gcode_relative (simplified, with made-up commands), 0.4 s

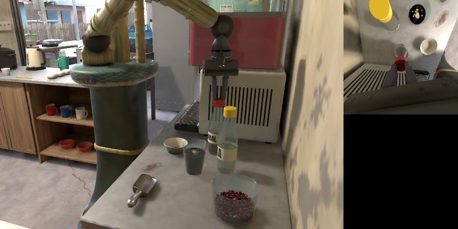R 215 564 217, -1 0 -100, 34 -94 -1, 22. Camera 1114 689 465, -90 -29 -33, -31 95 0

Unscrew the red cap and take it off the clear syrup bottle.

G91 G1 X0.1 Y0.9 Z14.6 A0.3 B0.0 C-0.9 S21.7
